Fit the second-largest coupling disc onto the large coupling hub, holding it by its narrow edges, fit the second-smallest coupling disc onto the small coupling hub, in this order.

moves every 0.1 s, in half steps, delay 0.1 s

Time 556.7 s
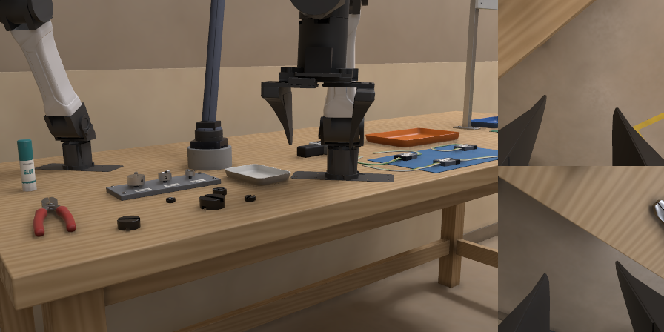C511 R379525450500600499596499473075 L522525411499600499597501475075

hold
L486500503500496500500
L466500506500492500500
L435502512500484500500
L403506517500474500495
L378510523502466500500
L364514527502460500492
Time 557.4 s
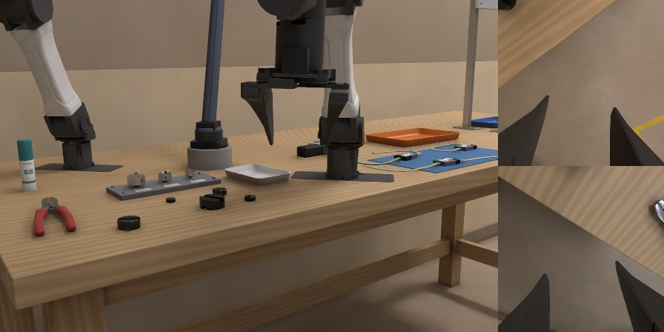C511 R379525450500600499596499473075 L510525414499600499598501479070

L360516526502456500500
L358518526500452500492
L360518524500452500500
L359520522498450500493
L359520520499450502500
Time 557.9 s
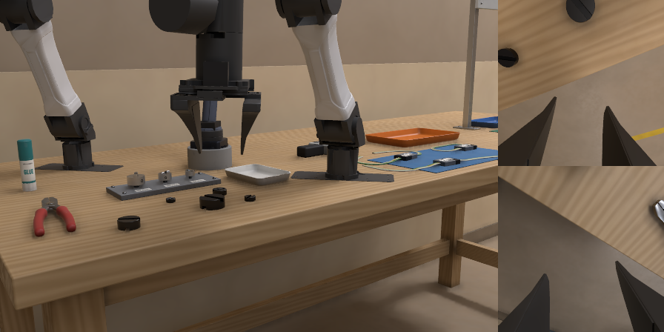C511 R379525450500600499596499473075 L484528418498600498600502499047

L359518520497450505500
L367516520495452505500
L381516519496456507500
L403516515497462505500
L424516508499468504500
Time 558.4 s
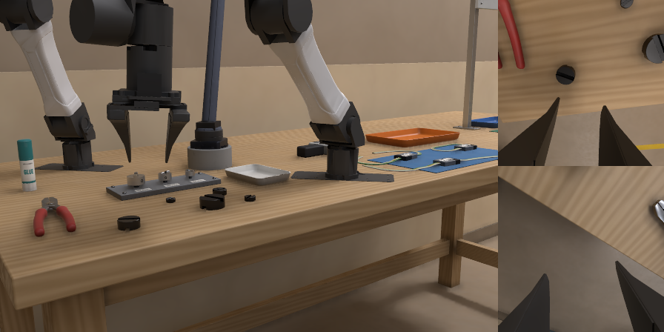C511 R379525450500600499596499473075 L459531422494600495598507520047

L447512503499476502500
L471508501
hold
L498504500
hold
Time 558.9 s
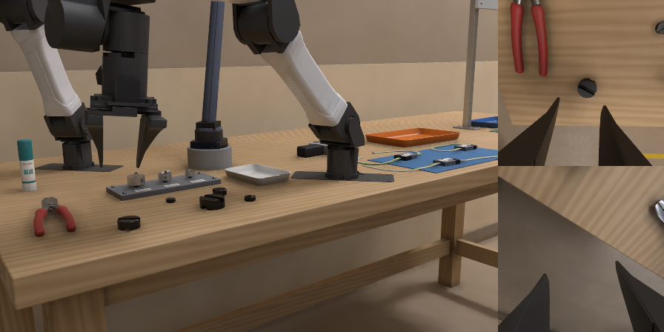C511 R379525450500600499596499473075 L452532422492599494595510529047

L505512497501496496500
L508526490502496491500
L511544485503496489500
L512562481503494485500
L514568480503494485500
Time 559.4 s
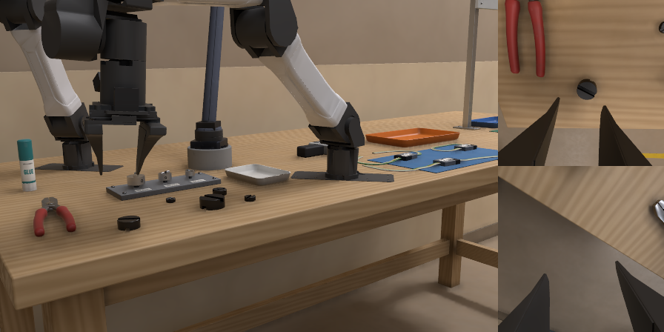C511 R379525450500600499596499473075 L453537421496600495595506531047

L512566481
L508556482498496492500
L503544485
L499530486
hold
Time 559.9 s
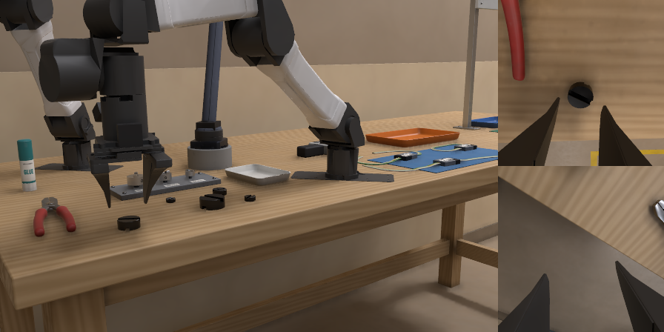C511 R379525450500600499596499473075 L455547420502600497595500532047

hold
hold
L499506494
L501512496500502498500
L503520497500506498500
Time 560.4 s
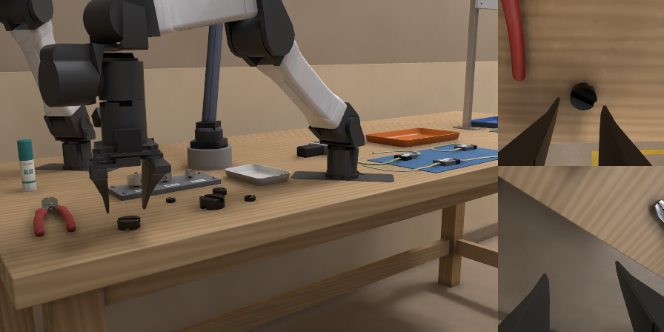C511 R379525450500600499596499473075 L454547419501600496595500532047

L503528497500508498500
L503530497498510499497
L501528496
L499522494
hold
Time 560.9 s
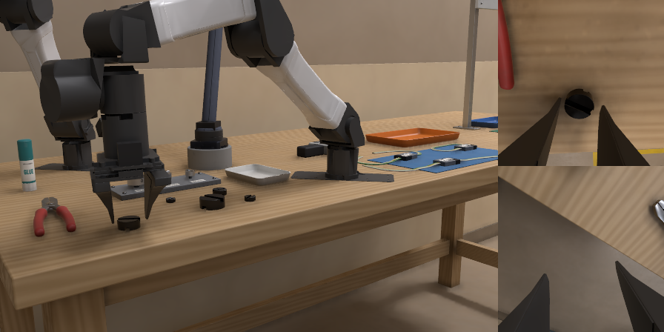C511 R379525450500600499596499473075 L455552420502600497596499529044

hold
hold
L499502494498502500460
L499502494498502500460
L499502496498502500469
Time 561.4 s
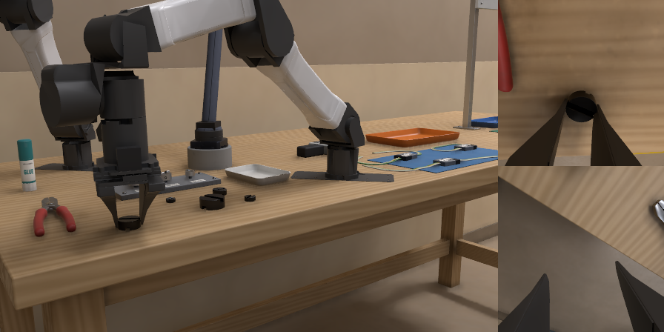C511 R379525450500600499596499473075 L455553419502600496596499529031

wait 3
L501502496
hold
hold
L500482500
L498462509
L495430530500498500500
L494410559500496500500
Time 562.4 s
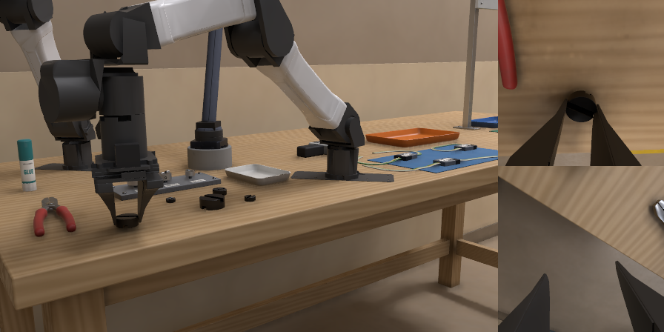C511 R379525450500600499596499473075 L454551419501600495596501528031

L490410595502494500500
L487428623503490497500
L484458638503486497500
L481480642501484498500
L475494644500482500500
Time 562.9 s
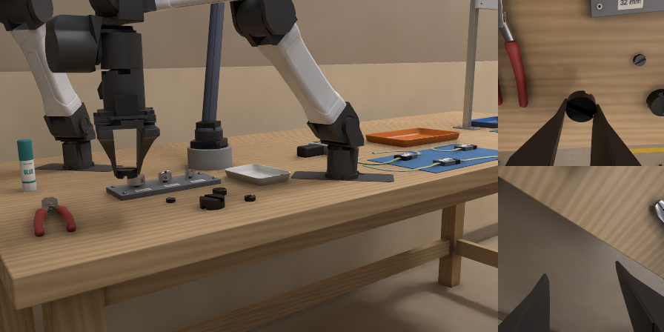C511 R379525450500600499596499473075 L451537441502600496596500528031

L468500638499482504500
L464506622498480507500
L465512603
L469514577496482507500
L476516553
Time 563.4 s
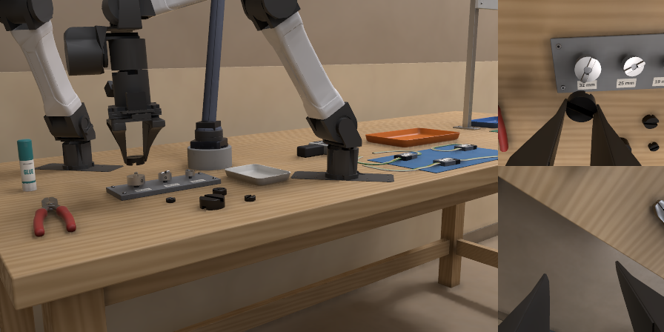C511 R379525450500600499596499473075 L448539466502600497594499533031

L480514529
L484512512498490507500
hold
hold
L491498498
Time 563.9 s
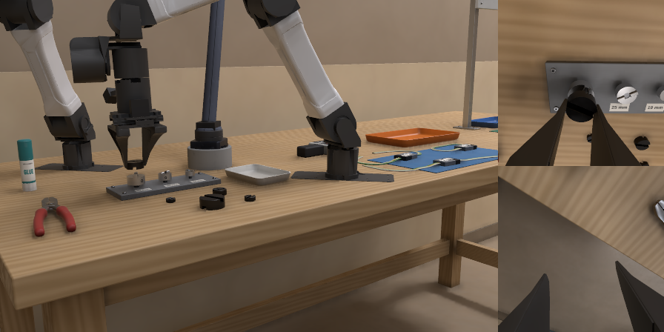C511 R379525450500600499596499473075 L446541470501600496593500538031

hold
hold
L498500499
L498502499499496502500
L498506499
L498506499
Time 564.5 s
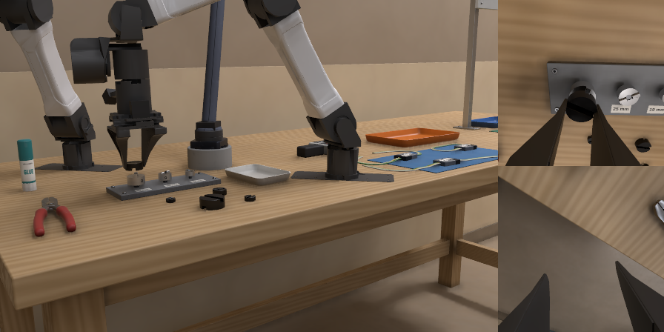C511 R379525450500600499596499473075 L446542470501600496592501538031

L497506497
hold
L495500497
hold
hold
L496500499
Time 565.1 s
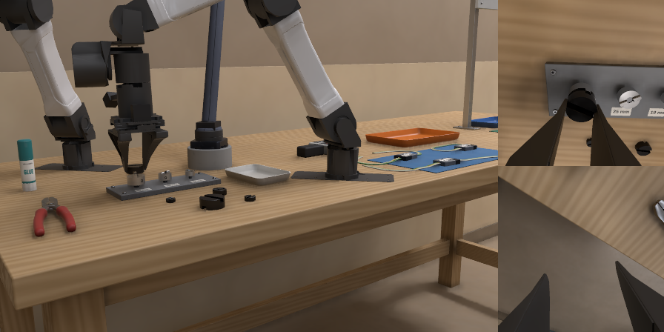C511 R379525450500600499596499473075 L446543470500600496592501539031

L498502499
L498504499
L497506497
hold
hold
hold
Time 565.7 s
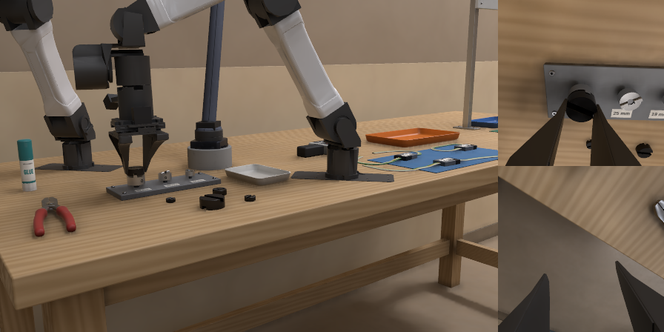C511 R379525450500600499596499473075 L446544470500600496592501539031

hold
L496506499
L496514499
L495520497
L495526497499498502500
L495526497
L495526495
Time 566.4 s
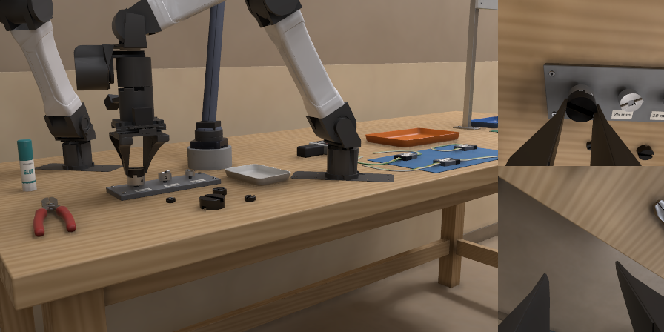C511 R379525450500600499596499473075 L446545470499600496592502539031

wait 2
L495512495
L495504495
L495500495
L495498495
hold
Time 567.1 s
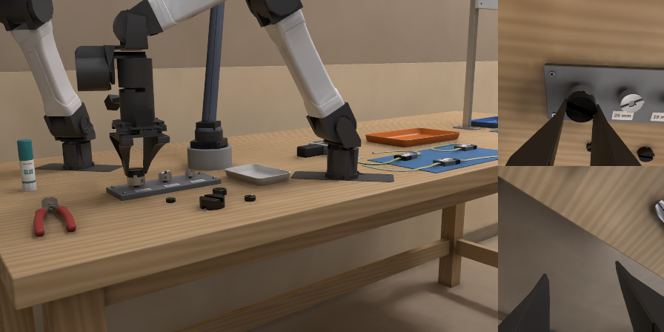C511 R379525450500600499596499473075 L446545470499600497592502539031

L495502497
hold
hold
L495502497498498500516
hold
hold
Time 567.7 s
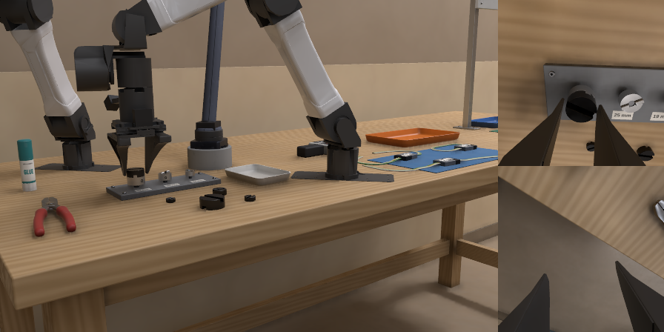C511 R379525450500600499596499473075 L446545470499600496592502539047

hold
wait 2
L501480498498504500500
L510460498498512500500
L533446498498536499500
L562444501497564497500
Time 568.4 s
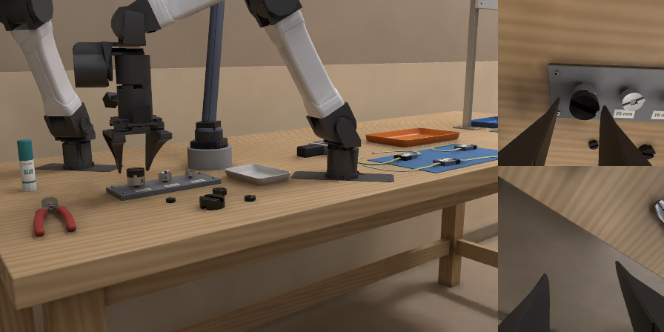C511 R379525450500600499596499473075 L446541470497600496593504536047

L585460502498586492500
L599478501498602490497
L604492495497610488500
L600498490498614490500
L597498483498614492500
